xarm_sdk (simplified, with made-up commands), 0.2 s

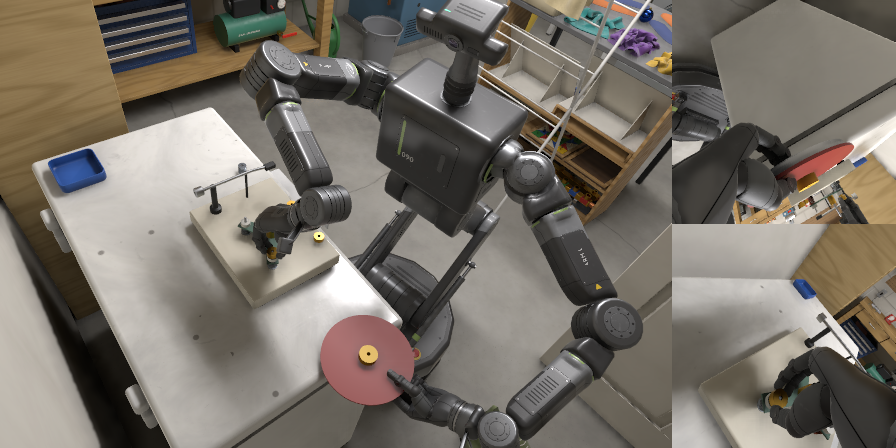R 490 -89 945, 0 0 -100, 21 -98 0, 17, tips 15 30 124, 23 63 125, 6 61 125, -10 42 57, -22 42 51. L 491 254 856, 4 -97 24, -1 24 97, 10, tips 15 -35 124, 24 -60 125, 6 -60 125, -10 -43 56, -22 -41 51. Base. Camera 914 362 1756, -54 -38 -75, -67 74 10
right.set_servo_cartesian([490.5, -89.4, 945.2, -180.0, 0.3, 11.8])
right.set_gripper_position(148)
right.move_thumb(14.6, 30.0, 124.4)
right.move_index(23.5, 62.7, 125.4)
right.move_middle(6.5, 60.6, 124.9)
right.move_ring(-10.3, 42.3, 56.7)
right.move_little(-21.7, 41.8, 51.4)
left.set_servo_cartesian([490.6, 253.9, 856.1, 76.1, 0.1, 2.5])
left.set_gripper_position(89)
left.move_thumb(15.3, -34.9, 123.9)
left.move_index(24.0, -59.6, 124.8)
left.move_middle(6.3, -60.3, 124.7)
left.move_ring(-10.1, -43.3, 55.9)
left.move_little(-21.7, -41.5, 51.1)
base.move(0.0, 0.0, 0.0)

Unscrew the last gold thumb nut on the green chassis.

right.set_servo_cartesian([491.7, -89.9, 945.3, -179.7, -0.1, 39.3])
right.set_gripper_position(17)
right.move_thumb(15.6, 42.8, 121.4)
right.move_index(22.9, 58.3, 123.8)
right.move_middle(6.4, 55.8, 123.2)
right.move_ring(-10.6, 42.2, 56.9)
right.move_little(-21.2, 41.5, 51.6)
left.set_servo_cartesian([490.8, 253.2, 857.7, 75.5, -0.1, 2.5])
left.set_gripper_position(0)
left.move_thumb(21.9, -79.9, 95.9)
left.move_index(17.9, -29.7, 107.9)
left.move_middle(4.3, -34.4, 108.7)
left.move_ring(-10.2, -43.6, 55.6)
left.move_little(-21.1, -40.7, 51.7)
